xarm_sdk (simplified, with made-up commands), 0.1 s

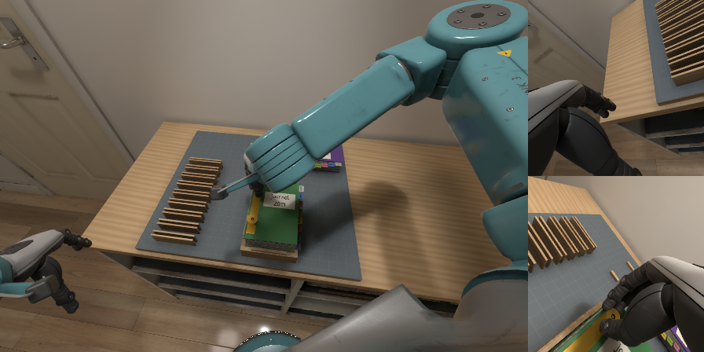R 447 -127 119, 0 2 -100, 98 -21 -1, 11, tips 14 33 124, 23 56 124, 7 63 126. L 411 237 102, -8 0 -100, -100 0 8, 96, tips 15 12 123, 21 -106 124, 4 -106 125. Base. Head -23 50. Camera 177 -30 507, 59 -25 -77, -39 -92 0
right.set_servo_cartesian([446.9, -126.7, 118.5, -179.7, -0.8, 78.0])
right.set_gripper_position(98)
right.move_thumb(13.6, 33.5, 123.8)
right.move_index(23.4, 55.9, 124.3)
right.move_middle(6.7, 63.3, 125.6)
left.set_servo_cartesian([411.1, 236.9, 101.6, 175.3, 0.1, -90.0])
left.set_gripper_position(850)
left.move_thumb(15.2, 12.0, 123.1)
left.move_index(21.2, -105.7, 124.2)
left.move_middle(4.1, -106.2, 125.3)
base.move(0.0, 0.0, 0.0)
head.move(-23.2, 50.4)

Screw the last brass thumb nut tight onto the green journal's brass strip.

right.set_servo_cartesian([447.1, -129.3, 117.5, -180.2, 0.1, 54.0])
right.set_gripper_position(3)
right.move_thumb(12.8, 43.4, 121.0)
right.move_index(22.8, 53.8, 123.5)
right.move_middle(6.1, 53.7, 122.4)
left.set_servo_cartesian([410.8, 236.7, 101.6, 175.3, 0.1, -90.0])
base.move(-0.2, -0.2, 0.0)
head.move(-23.1, 50.4)
